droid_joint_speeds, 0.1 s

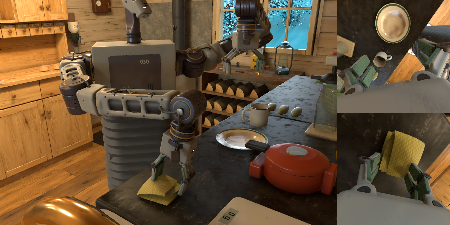R joints 85 -7 -80 48 79 -109 89, 614 82 933, -14 -20 -97, -55 -80 24, 73. L joints 53 113 -18 133 127 -106 34, 288 398 1153, 0 0 -100, 0 -100 0, 112. Torso joints 280. Camera 1309 7 1383, -94 10 -34, 12 99 -3

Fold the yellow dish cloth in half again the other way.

[0.00, -0.04, -0.01, -0.07, -0.01, 0.01, -0.02, 0.32, 0.00, 0.00, 0.00, 0.00, 0.00, 0.00, 0.00, 0.00, 0.000]
